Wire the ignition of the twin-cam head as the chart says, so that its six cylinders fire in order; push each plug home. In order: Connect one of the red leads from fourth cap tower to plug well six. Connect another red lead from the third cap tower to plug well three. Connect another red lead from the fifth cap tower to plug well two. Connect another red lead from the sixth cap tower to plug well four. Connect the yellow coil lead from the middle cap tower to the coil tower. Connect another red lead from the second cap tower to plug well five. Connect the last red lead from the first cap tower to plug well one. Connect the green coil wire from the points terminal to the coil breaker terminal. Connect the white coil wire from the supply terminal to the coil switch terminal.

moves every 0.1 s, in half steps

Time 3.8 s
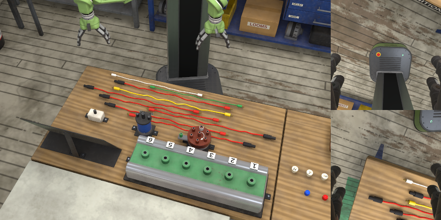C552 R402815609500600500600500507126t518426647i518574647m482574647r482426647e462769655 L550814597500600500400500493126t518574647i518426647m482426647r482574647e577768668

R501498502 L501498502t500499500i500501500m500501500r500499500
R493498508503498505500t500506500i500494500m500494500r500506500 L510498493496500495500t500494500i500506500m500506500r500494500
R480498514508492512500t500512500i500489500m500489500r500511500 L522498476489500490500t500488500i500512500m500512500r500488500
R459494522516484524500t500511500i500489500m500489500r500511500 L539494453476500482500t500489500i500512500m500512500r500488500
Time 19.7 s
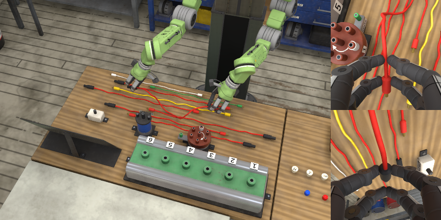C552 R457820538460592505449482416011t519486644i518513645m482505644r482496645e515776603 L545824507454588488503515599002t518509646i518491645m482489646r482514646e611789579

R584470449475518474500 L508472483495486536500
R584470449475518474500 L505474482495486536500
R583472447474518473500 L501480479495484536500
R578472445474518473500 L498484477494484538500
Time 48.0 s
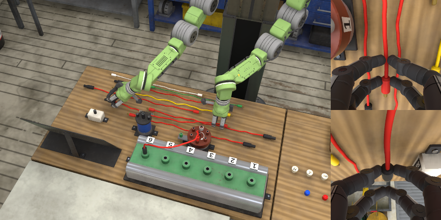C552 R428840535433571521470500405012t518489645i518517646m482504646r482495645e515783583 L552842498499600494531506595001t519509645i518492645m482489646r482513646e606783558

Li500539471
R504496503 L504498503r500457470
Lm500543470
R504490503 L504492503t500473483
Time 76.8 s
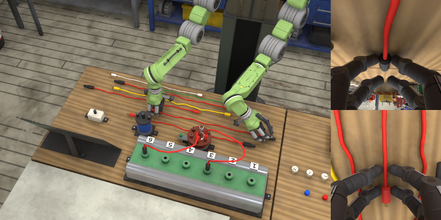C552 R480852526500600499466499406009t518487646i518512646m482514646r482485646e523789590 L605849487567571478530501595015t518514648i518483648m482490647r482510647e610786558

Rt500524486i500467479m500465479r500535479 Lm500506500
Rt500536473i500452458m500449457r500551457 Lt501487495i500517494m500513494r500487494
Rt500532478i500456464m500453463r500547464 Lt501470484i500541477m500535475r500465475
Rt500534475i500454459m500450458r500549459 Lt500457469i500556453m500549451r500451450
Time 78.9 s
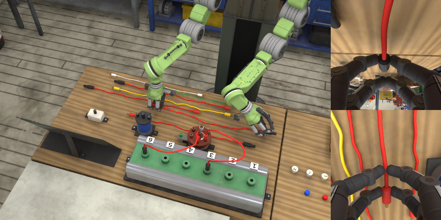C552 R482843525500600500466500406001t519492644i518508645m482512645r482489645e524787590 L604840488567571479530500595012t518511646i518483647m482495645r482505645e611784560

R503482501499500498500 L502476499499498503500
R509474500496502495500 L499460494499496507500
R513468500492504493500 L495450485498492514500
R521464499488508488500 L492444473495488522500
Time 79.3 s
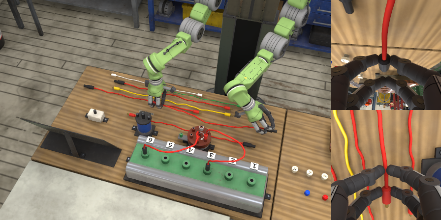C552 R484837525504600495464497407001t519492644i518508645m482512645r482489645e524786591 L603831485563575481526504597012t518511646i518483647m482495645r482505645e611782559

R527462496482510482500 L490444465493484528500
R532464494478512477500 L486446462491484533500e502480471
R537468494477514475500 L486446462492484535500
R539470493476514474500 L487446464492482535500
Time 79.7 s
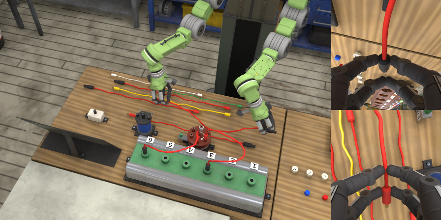C552 R491830523519596479454490412001t519492644i518508645m482512645r482489645e525785596 L599820477545587482511514598012t518511646i518483647m482495645r482505645e612777553

R539468493476514474500 L486442467492482535500
R539470495474514473500 L486442471492484535500
R539472495474514473500 L484440472492484535500
R539474493475514474500 L485442474492484535500
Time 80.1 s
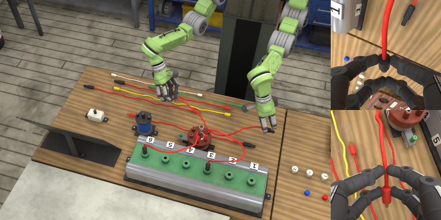C552 R500824521534585459442484420001t519492644i518508645m482512645r482489645e528785603 L595808470524595481494520598012t518511646i518483647m482495645r482505645e614770548

R537478489475514474500 L484444475492482535500
R531486485474514473500 L477456471492482535500
R525494479476514472500 L470466465492484535500
R518504472476514472500i500453458 L466480461492484535500t500475487i501539477m500531479r500468479
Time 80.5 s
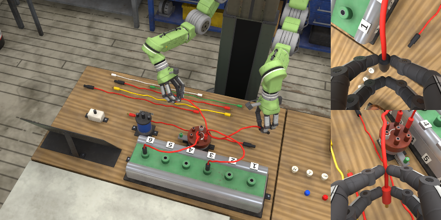C552 R506821516544568441431483430001t519492644i518508645m482512645r482489645e531788608 L589799463502597478476522595012t518511646i518483647m482495645r482505645e617764544

R512512465475516474500 L461492459492484535500t501471483i501545471m500536473r500463472
R509518463475516474500 L457498456492482535500t501467478i501549464m500540466r500459465
R508520461475514474500 L457498456492482535500t500463475i501553458m500544460r500455459
R505518460473514475500 L457498456490484536500t500460470i500556451m500547453r500452452
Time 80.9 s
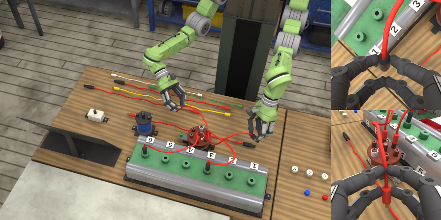C552 R508824507548546425421486441001t519492644i518508645m482512645r482489645e532792609 L579799453481594472459519589011t518511646i518484646m482496645r482504645e617764540

R508512461473516475500 L457500456489484534500t500457465i500558443m500549446r500450445
R512502464475516474500 L455500457489482534500
R513492467475516474500 L455498457490482536500t500458466
R515482471475514474500 L455498457490484536500t500458467m500549447
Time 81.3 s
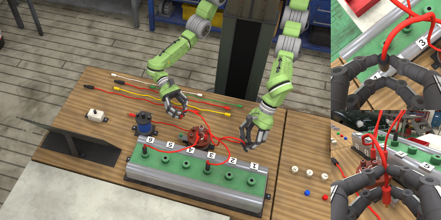C552 R509824499546525415413491451001t519492644i518508645m482512645r482489645e533795609 L570798444465586463446513583011t518510645i518483646m482496644r482504645e617765537

R518472472475514476500 L456500459490484536500
R518468474479512479500 L458504458491484533500
R518466476483510484500 L461510461491486528500
R514470478488508488500 L468522469494490520500t500457465i500558445
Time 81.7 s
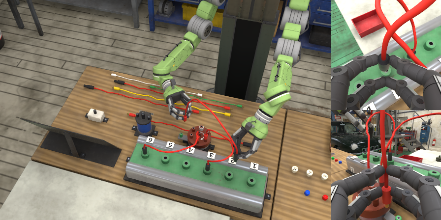C552 R513816492540504408408499460001t519492644i518508645m482512645r482489645e534797610 L559799433450573453434502575011t518510646i518483646m482496644r482504645e617767534

R514474482492504493500 L477538480495494513500
R510480489 L487550491496496506500e497522499
R507486492497500499500 L496558500e499524503
R504492498e498504496 L500550504t500459468i500557449m500548451r500451449e500520500
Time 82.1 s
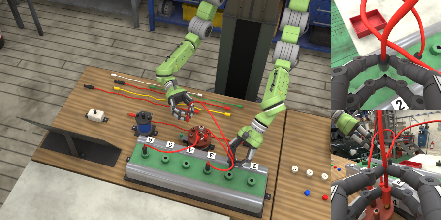C552 R515813490539500408408500461001t519492644i518508645m482512645r482489645e535798609 L557809430448570451432501573011t518510645i518483646m482496644r482504645e616770534

Re498494496 L502532504t500463473i500553458m500544460r500455458
L501514502t501468479i500548467m500539469r500460467
Lt501473484i500542475m500533476r500466475
Lt500477488i500536481m500527483r500472482
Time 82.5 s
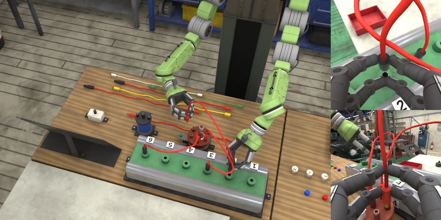C552 R515813490539500408408500461001t519492644i518508645m482512645r482489645e535797609 L557813430448570451432501573011t519510646i518483647m482495645r482505645e616772534

hold
hold
Rm500450457r500549458
Rt500534475
L499496503
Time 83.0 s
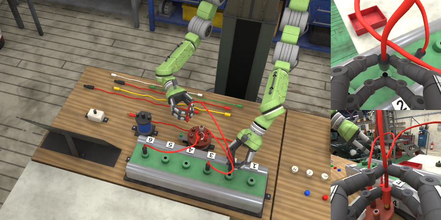C552 R515813490539500408408500461001t519492644i518508645m482512645r482489645e535797609 L557813430448570451432501573012t518511646i518483647m482495645r482505645e616772534

hold
hold
hold
L505510506
L507522510499502498500
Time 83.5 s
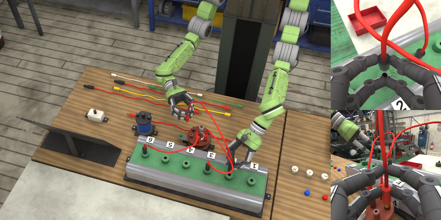C552 R515813490539500408408500461001t519492644i518508645m482512645r482489645e535797609 L556813430448570451432501573012t518511646i518483647m482495645r482505645e616772534

L506528508
L502526504
L502522504
L501512502
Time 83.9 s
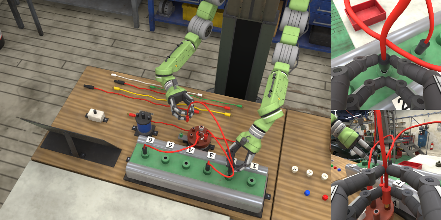C552 R515813490539500408408500461001t519492644i518508645m482512645r482489645e535797609 L557820432448570451433502574012t518511646i518483647m482495645r482505645e616774535

L501508502
L501506502
L502510504
L502510504
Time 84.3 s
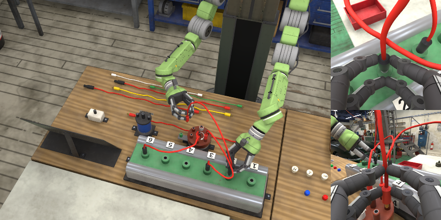C552 R515813490539500408408500461001t519492644i518509645m482512645r482489645e535797609 L557822431448570451433502574012t518511646i518483647m482495645r482505645e616774535

L502508504
Lt500474486i500539478m500531480r500469479
Lt500470481i500544471m500536473r500463472
Lt500466478i500549465m500541467r500459466
Lt500463473i500553458m500544460r500455459
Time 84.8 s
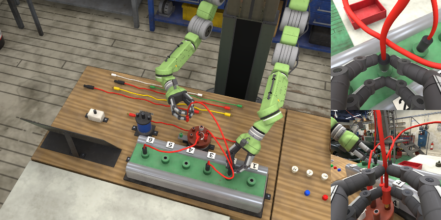C552 R515813490539500408408500461001t519492644i518509645m482512645r482489645e535797609 L557823431448570451433502574011t518510646i518483647m482495645r482504645e616775535

Ri500453457 Lt500458467i500557448m500549450r500451449
L503510505t500457464i500558444m500550446r500450445
L504518509t500465476i500551462m500543463r500457462
Rm500449457 Lt500487495i500521492m500518491r500482491
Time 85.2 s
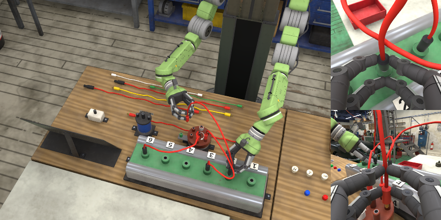C552 R515813490539500408408500461001t519492644i518509645m482512645r482489645e535797609 L557823432448569450433502574011t518509645i518483647m482495645r482504645e617775535

Lt500501500i500501500m500500501r500500501
Lt500502500i500499500m500499500r500501500
L503514505t500502500m500499499r500501499
Lt500502500i500500499m500499499r500501499
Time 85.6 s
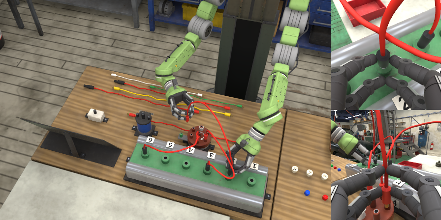C552 R515813489539500408408500461001t519492644i518509645m482512645r482489645e535797609 L558825432448570451433502574016t518512646i518480647m482493646r482507646e617776536

Lt500506501i500497500m500493500r500506500
Lt500508501i500495500m500490501r500511501
Lt500505501m500490501
Lt500502500i500499500m500493501r500508501
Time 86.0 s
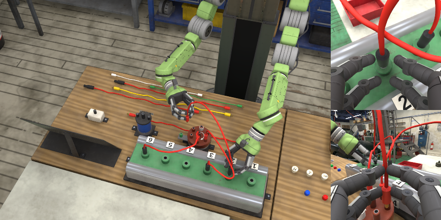C552 R515813490539500408408500461001t519492644i518509645m482512645r482489645e535797609 L558825433448570451433502574027t518519647i518476647m482484646r482515646e617776536

Li500502499
L499486498i500504499
L498474496i500504500m500499500
L499468498i500503500
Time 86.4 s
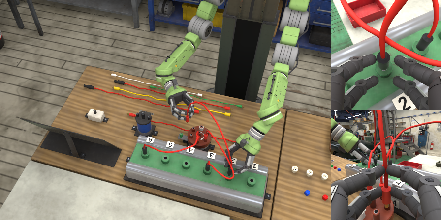C552 R515813489539500408408500461001t519492644i518509645m482512645r482489645e535797609 L557823432448570451433502574024t518519647i518479646m482481646r482519647e617775535

L500470500
L501480502
hold
hold
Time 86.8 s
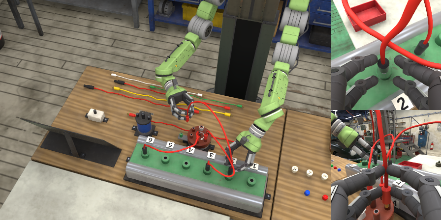C552 R515813490539500408408500461001t519492644i518509645m482512645r482489645e535797609 L557819432448570451433502574023t518519647i518480647m482481646r482519647e616774535

Lt500497500i500503500m500502500r500497500
Lt500495500i500505500m500505500r500495500
Li500505500r500494500
Lt500495500i500505500m500505500r500494500
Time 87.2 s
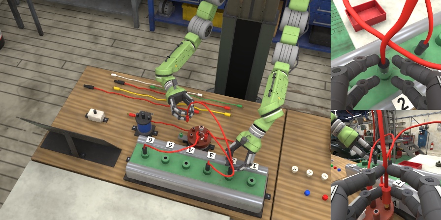C552 R515813490539500408408500461001t519492644i518509645m482512645r482489645e535797609 L557819432448570451433502574015t518515647i518484647m482484647r482515647e616774535

Lt500495500i500505500m500505500r500494500
Lt500495500i500505500m500505500r500494500
Lt500495500i500506500m500505500r500494500
L501498502t500495500i500506500m500505500r500494500
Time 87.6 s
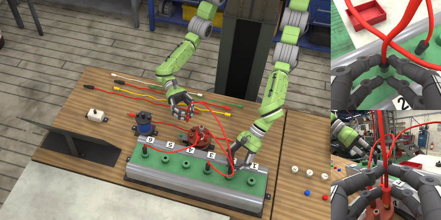C552 R515813490539500408408500461001t519492644i518509645m482512645r482489645e535797609 L557819431448570451433502574006t518509647i518487647m482490647r482509647e617774535

Lt500495500i500507499m500505500r500494499
R501498502 Lt500495500i500505499m500505500r500494500
Lt500494500i500503499m500506500r500494500
Lt500498499m500507499
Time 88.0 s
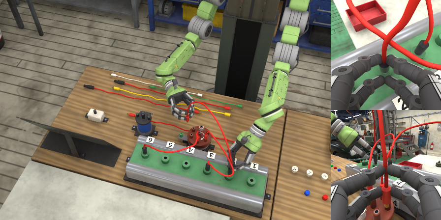C552 R515813490539500408408500461001t519492644i518509645m482512645r482489645e535797609 L558819432448570451433502574003t518507648i518488648m482492648r482505648e617774535

Lt500496498i500506498m500504498r500495498
Lt500479488i500533483m500530482r500469481
Lt500463473i500551459m500548458r500451455
Lt501455459i500559437m500555436r500445433
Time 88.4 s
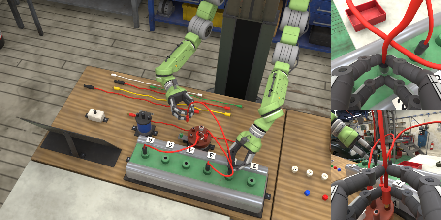C552 R515813490539500408408500461001t519492644i518509645m482512645r482489645e535797609 L557819431448570451433502574002t518505647i518488648m482494648r482504648e616774535

L501500502t501457462i500558441m500554441r500446438
L502510504t500461469i500555452m500550452r500450449
L502520504t499467477i500549463m500545463r500454460
L503528507t499472482i500543472m500539472r500460469
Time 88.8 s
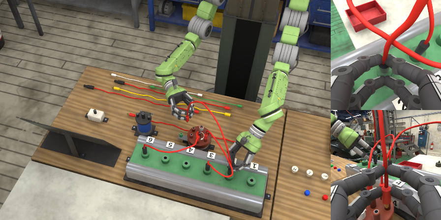C552 R515813490539500408408500461001t519492644i518509645m482512645r482489645e535797609 L557820431448569450433502574000t519504646i518488647m482495647r482503647e616774535

L504534509t499470480i500545469m500542469r500458466
L505536511t499466475i500549461m500546461r500454458
L506544513t499464472i500553454m500550453r500450451
L508552516t499462467i500555447m500552446r500448443
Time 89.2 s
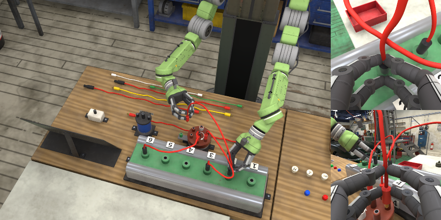C552 R515813490539500408408500461001t519492644i518509645m482512645r482489645e535797609 L557821431447568449432503574000t520501645i518489647m482494647r482503647e617775536

L509562518i500556446m500553445r500448442
L510570522t499461466m500553444r500447441
L511576523t499461465i500556446m500553443r500447440
L512570525t499460464i500557444m500554441r500447438
